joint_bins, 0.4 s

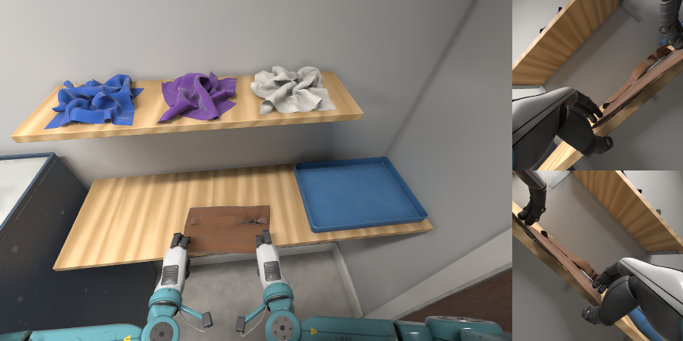R joints 18 22 -82 96 -63 -76 101, 388 -58 0, 64 -1 -77, 77 0 64, 39, tips 15 20 124, 21 74 126, 4 74 126. L joints 35 37 -101 102 -54 -81 116, 405 148 1, 64 -1 -76, -76 0 -64, 39, tips 15 -20 124, 21 -74 125, 4 -74 125. Torso joints 377. Base. Camera 125 -9 612, 67 -8 -74, -12 -99 0

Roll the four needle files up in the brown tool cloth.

128 127 128 125 127 129 130 105 128 128 128 128 128 128 128 128 128 127 127 128 125 127 129 130 104 128 128 128 128 128 128 128 128 128 128 128 128 128
